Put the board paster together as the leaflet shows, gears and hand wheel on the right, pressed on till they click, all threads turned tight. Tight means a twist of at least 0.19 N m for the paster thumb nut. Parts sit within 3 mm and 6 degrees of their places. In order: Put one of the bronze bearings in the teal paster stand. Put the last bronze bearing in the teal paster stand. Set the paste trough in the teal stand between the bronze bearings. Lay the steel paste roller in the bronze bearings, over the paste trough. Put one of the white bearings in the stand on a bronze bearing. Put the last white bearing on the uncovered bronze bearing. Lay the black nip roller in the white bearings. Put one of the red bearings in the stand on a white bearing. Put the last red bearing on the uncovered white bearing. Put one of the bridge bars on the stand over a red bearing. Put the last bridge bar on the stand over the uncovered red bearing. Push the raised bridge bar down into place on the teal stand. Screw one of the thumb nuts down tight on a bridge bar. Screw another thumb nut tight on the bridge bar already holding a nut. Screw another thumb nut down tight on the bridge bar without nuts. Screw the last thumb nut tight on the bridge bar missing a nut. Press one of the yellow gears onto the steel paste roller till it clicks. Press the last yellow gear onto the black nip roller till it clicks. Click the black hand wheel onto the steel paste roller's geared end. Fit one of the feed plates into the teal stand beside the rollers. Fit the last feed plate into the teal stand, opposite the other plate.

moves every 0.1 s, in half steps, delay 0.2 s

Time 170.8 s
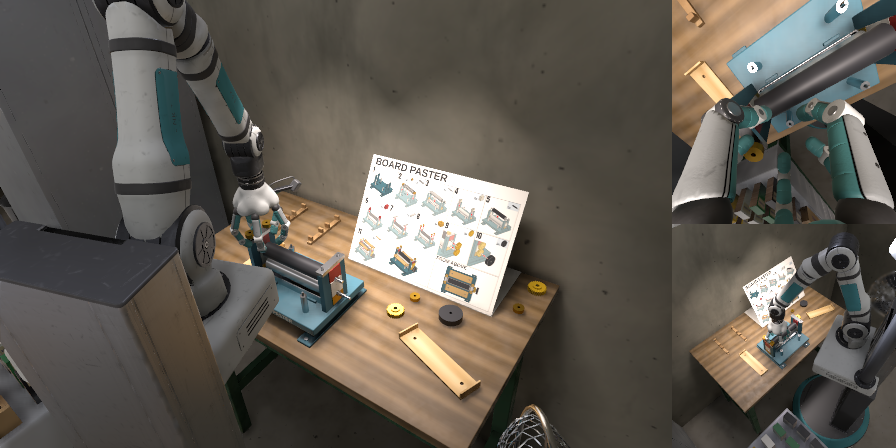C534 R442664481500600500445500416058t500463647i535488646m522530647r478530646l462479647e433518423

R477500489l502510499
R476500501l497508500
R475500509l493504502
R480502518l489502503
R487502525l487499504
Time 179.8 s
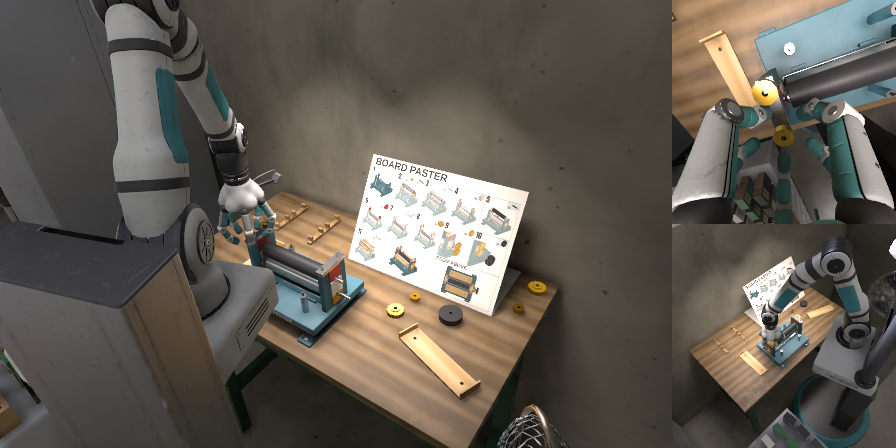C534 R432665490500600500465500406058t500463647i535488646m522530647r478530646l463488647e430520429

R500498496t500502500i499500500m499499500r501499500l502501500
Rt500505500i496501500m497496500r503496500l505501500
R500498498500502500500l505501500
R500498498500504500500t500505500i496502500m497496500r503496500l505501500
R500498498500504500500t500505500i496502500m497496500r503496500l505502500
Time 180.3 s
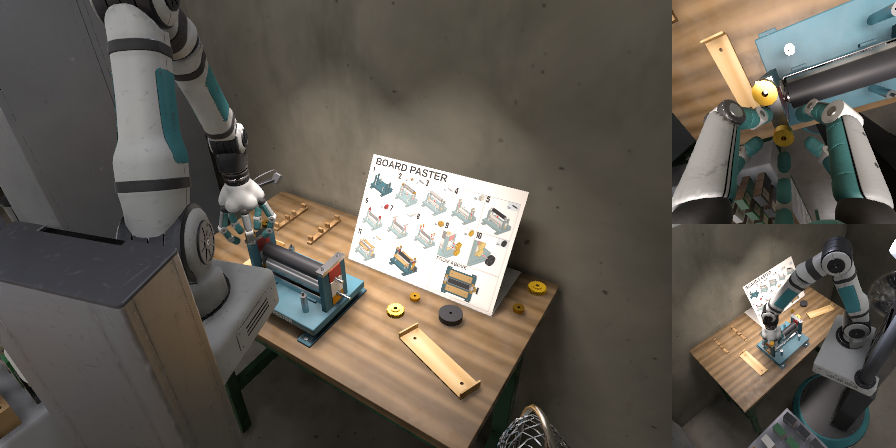C534 R433665490500600500465500407052t500467647i534489646m520528647r480528647l467489647e430520429

R502498496500504500500t500505500i496501500m497496500r503496500l505502500
Rt500505500i496501500m497496500r503496500l505502500
R502500498500510500500t500505500i496501500m497496500r503496500l505502500
R500500498500546500500t500505500i496501500m497496500r503496500l505502500
R500498498502584500500t500505500i496501500m497496500r503496500l505502500
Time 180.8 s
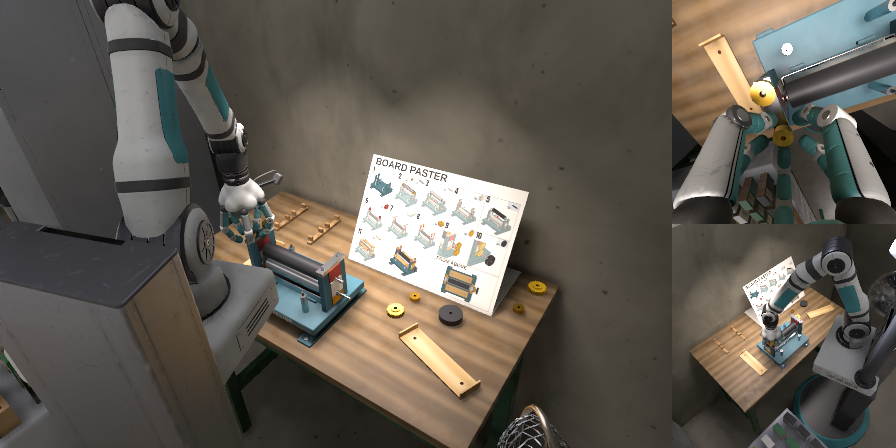C534 R433665490500600500459500409037t500475647i527491646m516522647r485522647l475492647e430520429

R500498498502600500500t500505500i496502500m497496500r503496500l506502500
R500498496500604500500t500505500i496502500m497496500r503496500l506502500
R500498496500604500500t500505500i495502500m497496500r503496500l506502500
R502498498500602500500t500500499i495501500m497495500r503495500l504501499
R502498496500602502500t500500499i495501500m500499500r502497500l500500499
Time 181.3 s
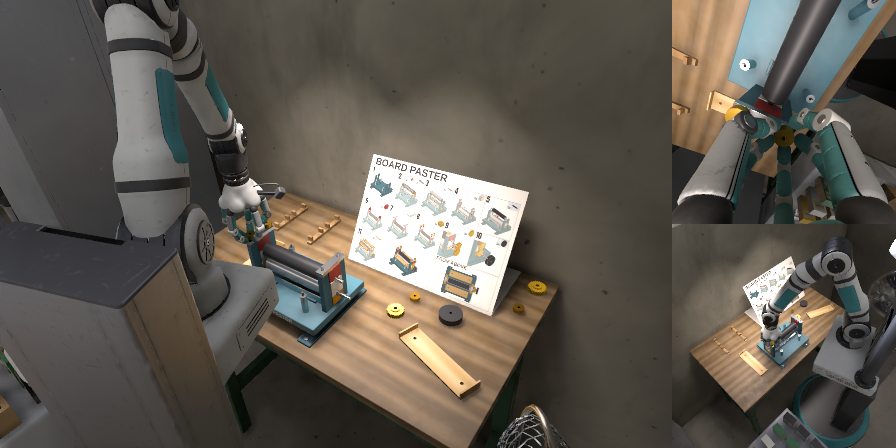C534 R432665490500600500406500467024t500481647i522493647m512517647r488516647l481494647e430520429

R500498496500604502500i495501500m500500499r500499499l500499499
R502498496500604500500t500504499i496502498m495495497r503494497l508501497
R502500498500604500500t500509496i491504494m490489493r507489493l516503492
R500498498500596500500t500514493i486506490m486484489r511482489l521506489
R500498498500560500500t500512494i488507492m487487490r507483490l518504490
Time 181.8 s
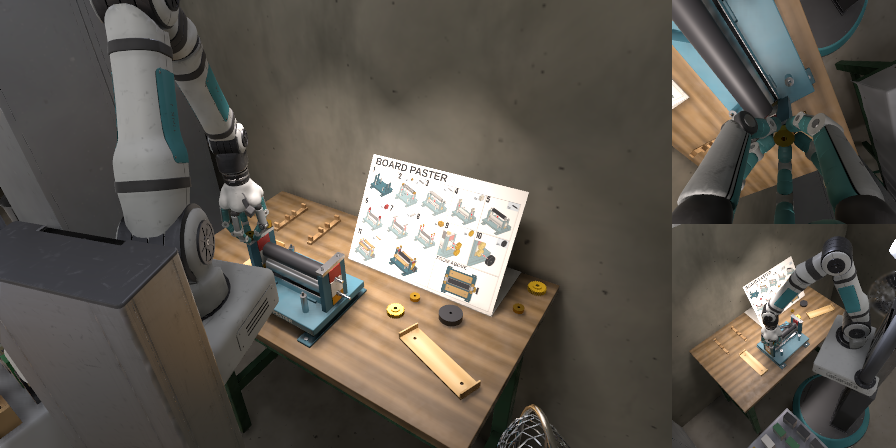C534 R433665490500600500420500561022t500481647i517494647m512515647r491516647l482495647e430520429

Rt500510495i491508494m488490492r503484492l516501492
Rt500511494i490510493m486490491r502482491l518500491
Rt500512494i488511492m485488490r503480490l520501490
R502498496500508500500t500513493i487511491m484488489r503479489l521501489
R502498496500546500500i487512491
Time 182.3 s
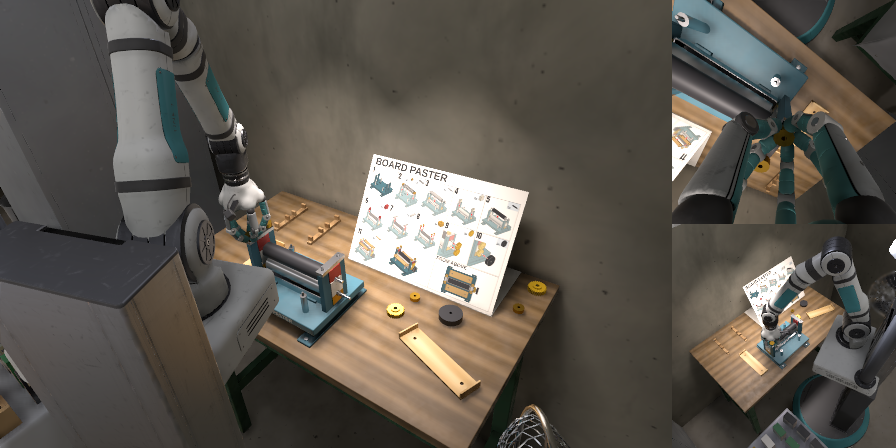C534 R432665490500600500447500585019t500482646i516492646m512512647r493516647l483497647e430520429

R500498496500584500500r503479489
R500498496500600500500
R502498496500604502500i488513491m483489489r501478489l521499488
R502498496502606502500i489515491r500476488l522496488
R500496498500606500500i490518491m480492489r499476488l522493488
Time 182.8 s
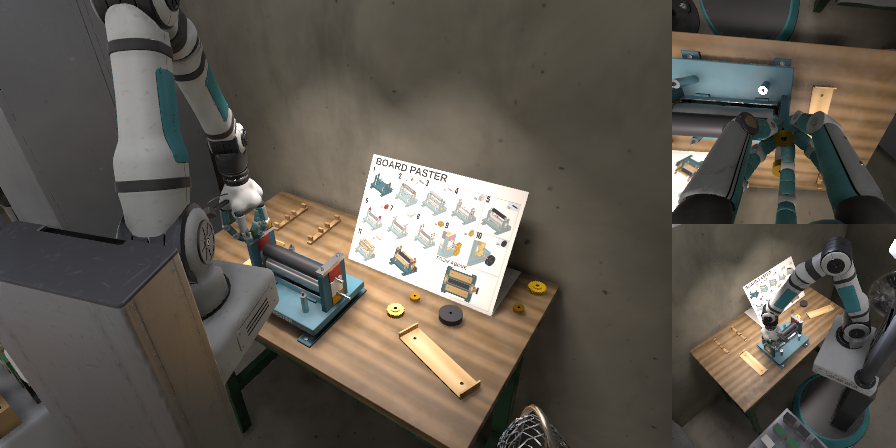C534 R432665490500600500506500600019t500483646i515490645m514511646r495517646l483499647e430520429

R500496498500606500500i490520490m477493489l522489489
R500496500500606500500m476495489l522487489
R500496496500608500500i489515491m477498491r502479489
R501496492500608500500
R497496492500600500500i491502496m484496493r499480491
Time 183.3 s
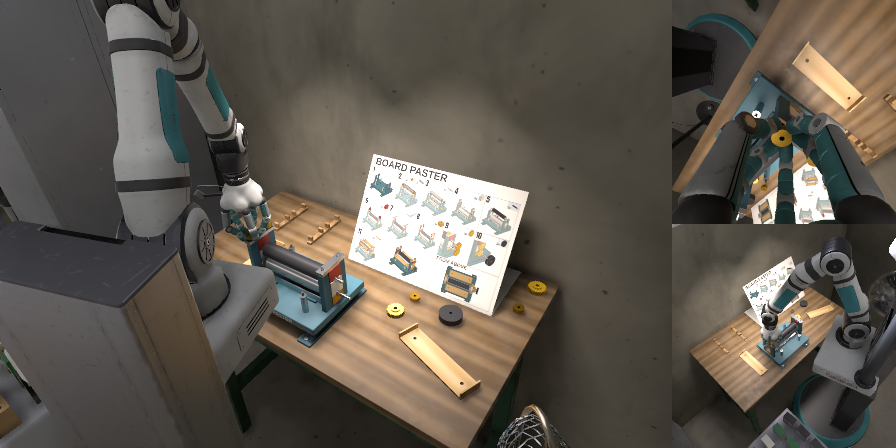C534 R433665490500600500591500541018t500480647i516502644m509511645r494514646l482504646e430520429

R496498500502562500500t501516491i486493494m492492494r502486493
R496498504502522500500i481492492m499485493r511492493l517492492
R499498506502506500500i479492491m503484494r514497494l513501493
hold
Ri478492490m501484493r513496494l512502493
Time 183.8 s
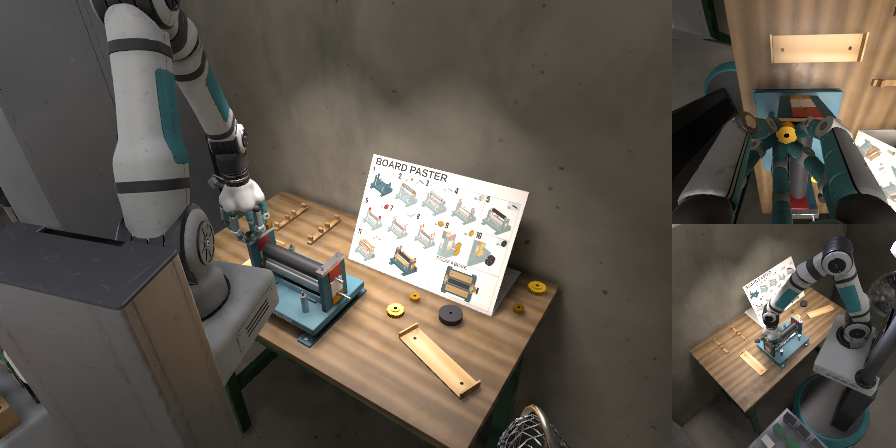C534 R433665488500600499600500495015t500481647i521505645m500515644r489506644l489492645e430520429

Rt500511494i483498492m497490495r510497495l509502495
R497498508502494500500t500504498i494498498m500496498r503499498l503500498
R497498508502486500500t500499500i500500501m501500500r499500500l500499500
R499498506502476500500i501499501m501500500l500499500
R499498506500464500500t500499500m502499500r501500500l500499500
R500500504500460500500t500499500i501499500m503499500r502501499l500499499
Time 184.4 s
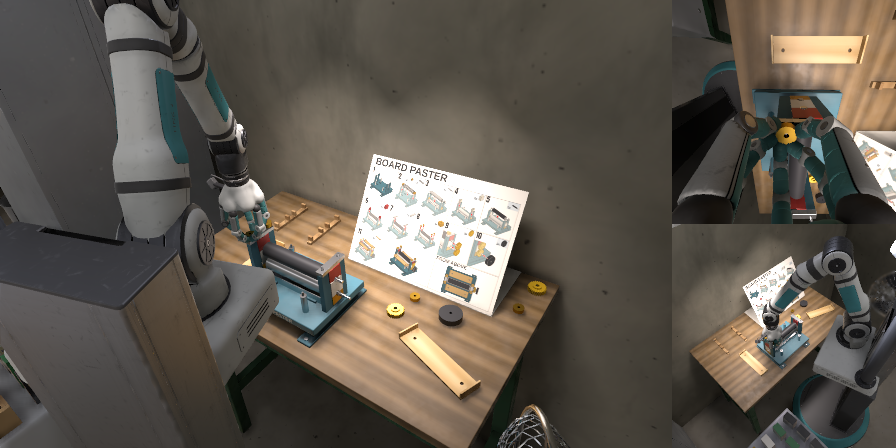C534 R433664489500600500600500499018t500480647i521505645m499517644r488507644l487493646e430520429

R500500504502462500500t500497500i503498500m505500500r501503499l498499499
R500498502502476500500t500496500i504495500m511503501r499509500l493499500
R500498502500490500500i503492501m513505502r498511501l491500500
Ri501492501m512504502r498511502l493501501
Ri499494501m508500502r500508502
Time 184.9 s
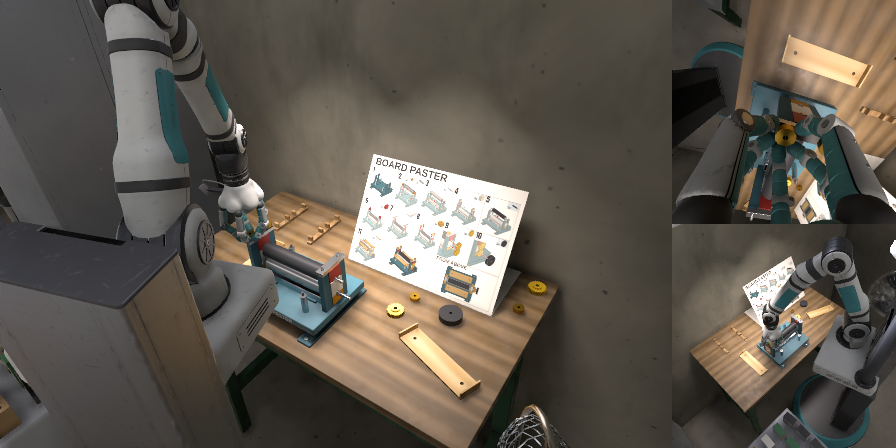C534 R432665489500600500596500528027t500476647i525501645m505520645r485512644l482491645e430520429

Rt500503499i498496500m504497501r501503501l499501501
Rt500506500i495499501m500495501r503498501l503502501
Ri495500500m498496500
R502498498502504500500t500505500i495501500m497496500r503496500l505502500
R502498498502516500500t500506500i494501500m496495500r503496500l505502500
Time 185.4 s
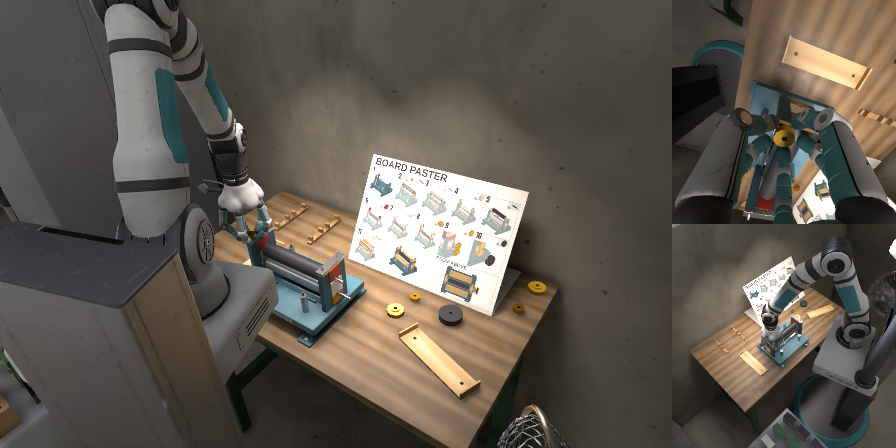C534 R432665490500600500596500529032t500478647i523493647m514520647r485520646l477492647e430520429

R502498498500550502500t500501499i495501500r503496500l505502500
R502498498500584502500i495502500m499499500r503496500l506502500
R502500498500600500500t500505498i497502498m497497498r501497499l503500498
R500498498500602500500t500510496i491506494m494492495r505492495l510501494
R500498498500604500500t500513494i485509490m490487491r508488491l517500490
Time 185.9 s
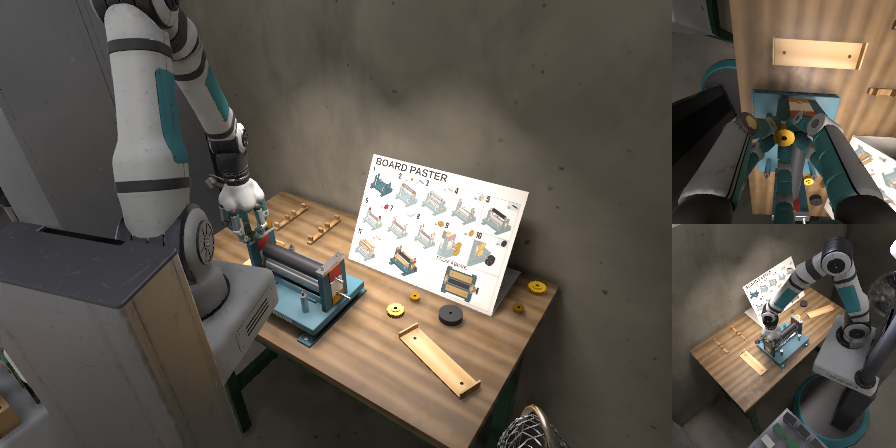C534 R432664490500600500600500493023t500481647i517493648m512515648r489516648l482496648e430520429

R502498498500604500500m488489491r507488492l517499491
R502498496500604500500t500514493i485510490m483489490r505485491l517500491
R502498496500604500500t500514493i486513490m481490490r503481491l520498490
R502496496500576500500i488517490r500479491l521494490
R502496496500534500500i490520491m479494491r497477491l521488490
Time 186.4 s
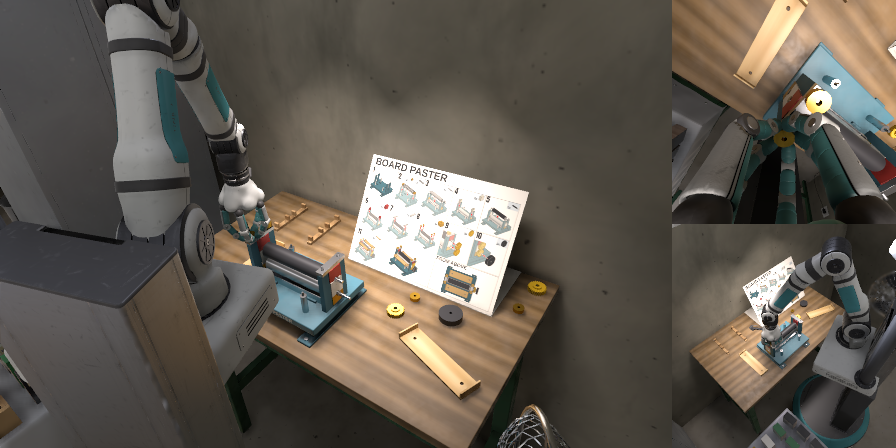C534 R432665490500600500549500413020t500483647i513489646m515510646r496518645l483500646e430520429

Rt500515492i491522490m477496490r499478490l521485490
Rm475497489
Rt501514493i490520491m477496490r501480490l520487491
R502496496500504500500t500507497i494508496m489497496r502491496l510496496
Rt500499500i500500501m500500501r501500500l500501500
Ri501500500m500501500r499500500l499500500
